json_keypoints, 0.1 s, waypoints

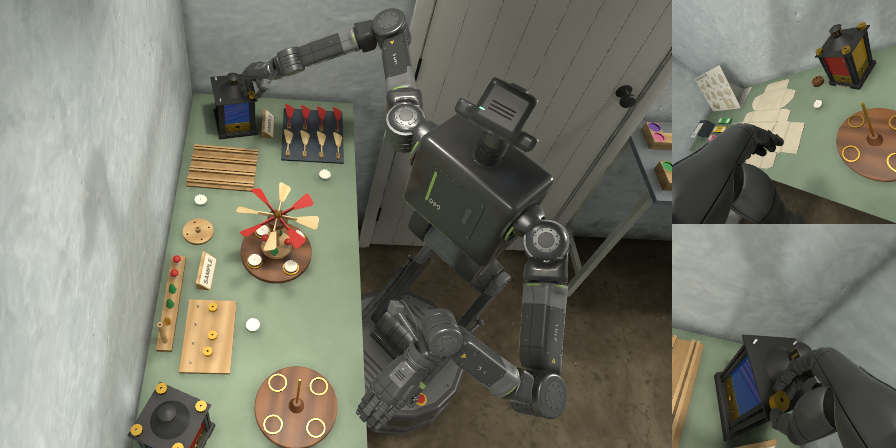R 71 -777 178, 3 -11 -99, 31 -94 11, 16, tips 15 33 123, 24 64 125, 6 63 125, -10 40 64, -21 39 58. L 483 203 287, 0 0 -100, -100 0 0, 96, tips 15 12 123, 21 -106 124, 4 -106 125, -13 -107 122, -28 -104 102. Base. Camera 939 374 1521, -45 -37 -81, -74 67 10
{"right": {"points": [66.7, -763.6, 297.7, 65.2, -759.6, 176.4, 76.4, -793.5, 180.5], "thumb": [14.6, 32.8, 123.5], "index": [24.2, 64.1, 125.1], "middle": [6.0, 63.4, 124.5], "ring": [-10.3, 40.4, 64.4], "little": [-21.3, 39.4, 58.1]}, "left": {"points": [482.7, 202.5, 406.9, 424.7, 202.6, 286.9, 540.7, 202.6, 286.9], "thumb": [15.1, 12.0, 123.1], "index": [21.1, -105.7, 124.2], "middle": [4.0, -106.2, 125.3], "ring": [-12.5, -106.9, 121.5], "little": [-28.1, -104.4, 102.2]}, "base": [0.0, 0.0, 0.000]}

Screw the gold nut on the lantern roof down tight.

{"right": {"points": [73.0, -763.9, 297.8, 72.6, -766.9, 177.4, 70.2, -787.5, 179.7], "thumb": [17.6, 56.8, 114.5], "index": [22.2, 51.9, 121.4], "middle": [6.0, 51.4, 119.5], "ring": [-10.3, 40.4, 61.4], "little": [-20.3, 39.3, 55.1]}, "left": {"points": [482.5, 203.1, 407.1, 424.4, 203.0, 287.2, 540.4, 203.0, 287.1]}, "base": [0.1, 0.2, 0.000]}
